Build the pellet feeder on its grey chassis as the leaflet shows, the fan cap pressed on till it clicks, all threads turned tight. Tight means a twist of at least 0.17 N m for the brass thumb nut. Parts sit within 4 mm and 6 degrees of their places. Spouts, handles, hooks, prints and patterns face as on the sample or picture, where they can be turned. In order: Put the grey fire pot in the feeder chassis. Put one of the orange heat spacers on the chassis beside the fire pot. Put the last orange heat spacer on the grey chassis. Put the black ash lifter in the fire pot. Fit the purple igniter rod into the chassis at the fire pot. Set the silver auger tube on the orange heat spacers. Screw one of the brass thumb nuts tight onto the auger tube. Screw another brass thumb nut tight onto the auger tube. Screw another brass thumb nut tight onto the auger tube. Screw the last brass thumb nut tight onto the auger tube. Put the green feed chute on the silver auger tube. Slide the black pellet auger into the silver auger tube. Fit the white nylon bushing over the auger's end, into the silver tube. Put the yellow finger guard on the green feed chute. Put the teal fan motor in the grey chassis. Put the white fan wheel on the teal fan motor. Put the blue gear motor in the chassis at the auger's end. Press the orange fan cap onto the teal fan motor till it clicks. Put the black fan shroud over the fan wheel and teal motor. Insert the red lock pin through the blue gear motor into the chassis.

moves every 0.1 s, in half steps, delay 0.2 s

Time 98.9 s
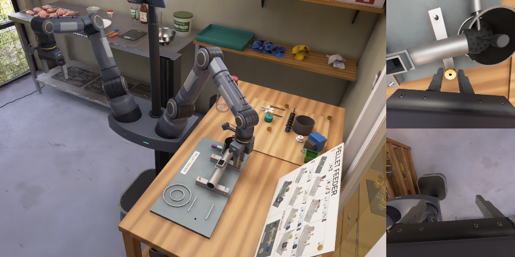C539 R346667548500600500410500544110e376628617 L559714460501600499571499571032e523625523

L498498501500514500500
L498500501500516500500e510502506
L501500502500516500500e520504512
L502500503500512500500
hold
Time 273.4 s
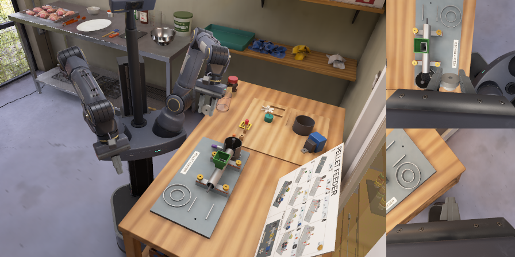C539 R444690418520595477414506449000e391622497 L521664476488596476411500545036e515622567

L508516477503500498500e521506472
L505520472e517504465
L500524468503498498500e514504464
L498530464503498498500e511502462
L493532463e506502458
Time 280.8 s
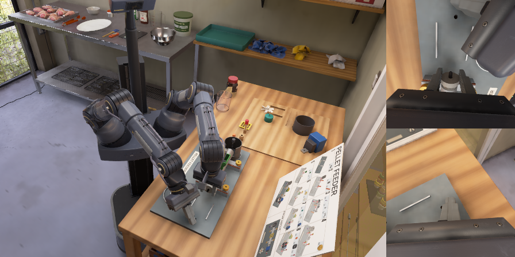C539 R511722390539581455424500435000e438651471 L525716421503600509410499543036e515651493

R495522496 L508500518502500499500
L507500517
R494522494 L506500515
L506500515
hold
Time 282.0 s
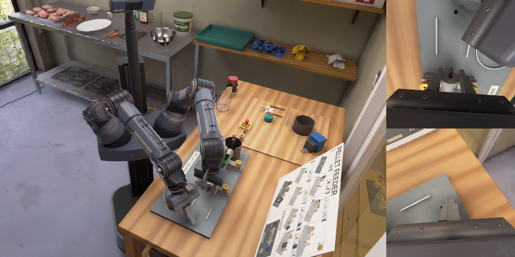C539 R511722390539581457425501434000e437651471 L526716423504600508410500543036e516648496

hold
L498500501500500500514
hold
hold
hold
hold
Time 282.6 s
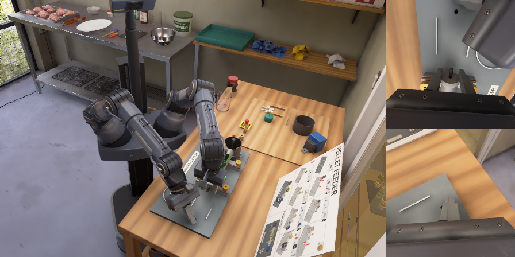C539 R511722390539581455424500435000e438651471 L526716423504600508410500543036e515649495

L501498502
L501498502
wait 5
L499498498
hold
L498500501
hold
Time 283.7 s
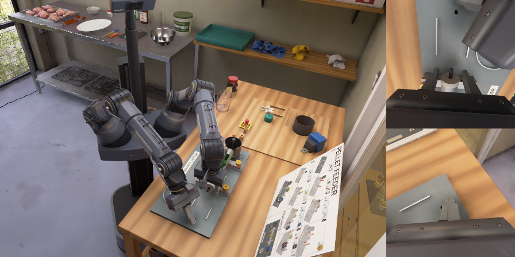C539 R511722390539581455424500435000e438651471 L526715422504600508410500543050e515649495

R498520501 L498496501
R492506493 L499476498
R486490483 L498452497
R479472471 L496430497
R480456472 L497418504
R476450477500500500500 L506408519499494498500
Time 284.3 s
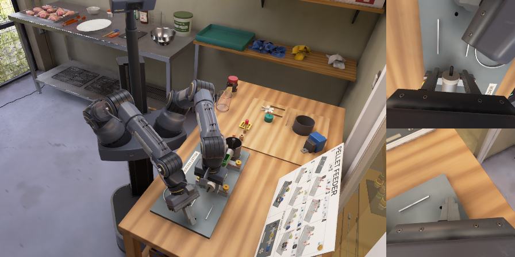C539 R510722389538582457424500435000e437652470 L526711422504600508410500543050e515649495

R472454483501500502540 L519406538499486498481
R458458498504502503540 L535414558499478498500
R444462518507504501540e469462515 L544430574497472499500
R430464535508506502540 L550450589497466499500
R425468547509506504540 L553468599496464497500
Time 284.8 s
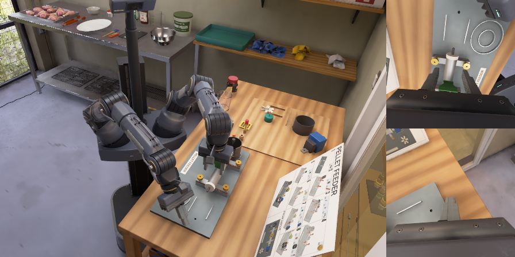C539 R504711383537583458424500435000e432650469 L530689428504600508406501535050e514644500

R422474549512506505540 L554486600498464497500
R419474548512506505531 L555494602497462499500
R421474547510506506500 L554500600497462499500
R422472549510506506500 L552500601497462499500
R422472549512506505500 L547504604499462498500
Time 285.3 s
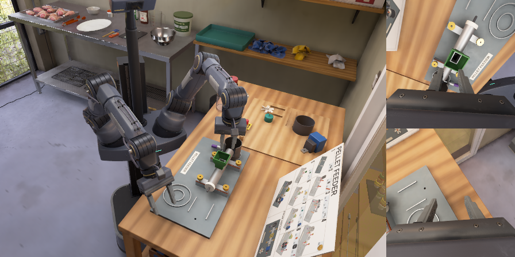C539 R484703394532587463421504439068e420636477 L543682452503600506400503504031e520630524

R422472549512506505500 L542508607497460499500
R419472548510506506500 L543514609496460497500
R422472549510506506500 L542514607496462497500
R422472549510506506500 L542514607499460498500
R422472549511506508500 L542512607498460501500
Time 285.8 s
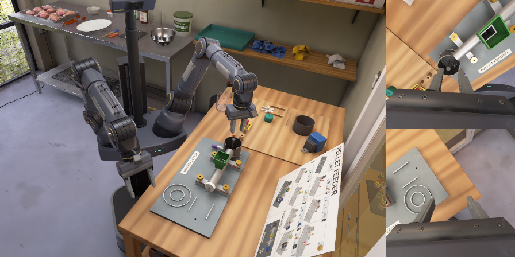C539 R465697406526591469417505444070e405627487 L556684479502600504405503470031e521624548

R420472550511508508500 L542512607498460501500
R422472549510508506500 L540512608497460499500
R422472549510506506500 L540512608497460499500
R419472548510506506500 L541514610497460499500
R421472547510506506500 L543514605499462498500
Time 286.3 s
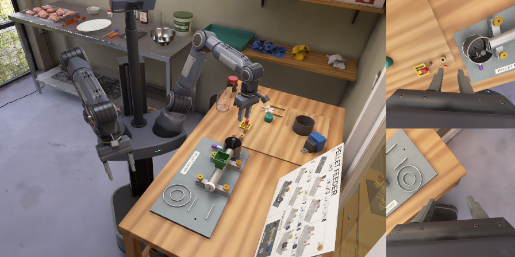C539 R445690418520595476414505450070e392622497 L567688506501600502421502438031e518623566

R419472548510508506500 L542518607500462500500
R422472549511508508500 L536530592498466501500
R422472549511506508500 L527552572498474501500
R422472549510506506500 L515578540500484500500
R422472549510508506500 L504594516
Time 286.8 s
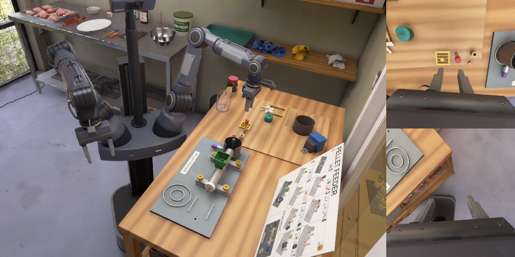C539 R425682430514598484411505455070e378621507 L577693533500600500446500416031e513623576

R421472547508508507500 L499586503
R426474544508506507500 L498562501
R452482529 L498530501
R480492513504502503500 L498510501
hold
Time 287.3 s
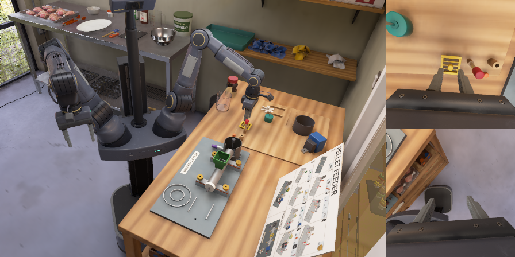C539 R405675442508599491408504461070e365624517 L580713538500600500453500412031e516623570

hold
hold
hold
R500500500
L498498501
hold
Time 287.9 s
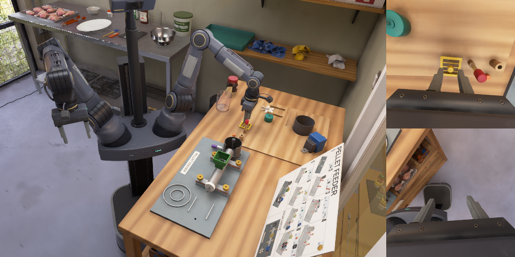C539 R403674443507599492408503462070e364624517 L579715538500600500453500412031e516623569

R498500501
hold
hold
R468488520504502503500 L497512504
R437476540506504506500 L497524504
R420470550508506507500 L497530504
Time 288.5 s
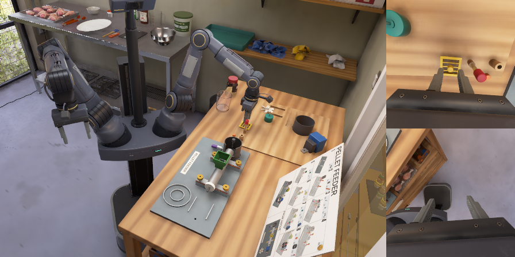C539 R403675443507600493408503462070e364624517 L579715538500600500452500412031e516623569

R425474547508506507500 L498524501
R452484529 L498516501
R480492513
R497498504501502502500
hold
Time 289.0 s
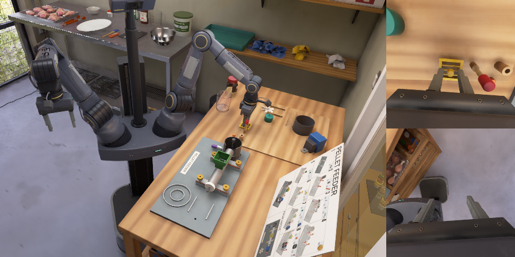C539 R387669453502600498406501466070e357627524 L579721538500600500453500412031e518623566

hold
L501498502499500498469
hold
hold
hold
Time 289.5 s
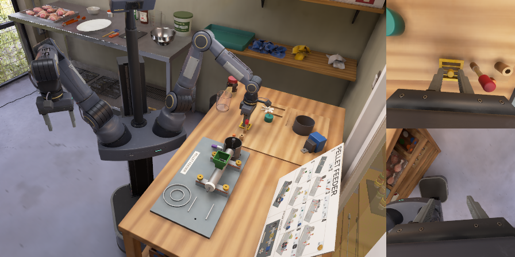C539 R387669453501600498406501467070e357627524 L579721538501600500453500412031e518623566

hold
hold
R497498502 L498496501
R481494511503502501500 L498478501
R468488520504502503500 L498454501
R473490517 L498426501
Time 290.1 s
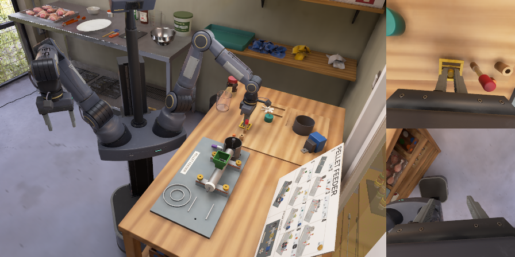C539 R387669453501600498406501467070e357627524 L579720538501600500453500412014e517623567

L497406499
L492398486501494502500
L486400467501484502500
R498500501 L473426440500468500500
L461454414500454500500
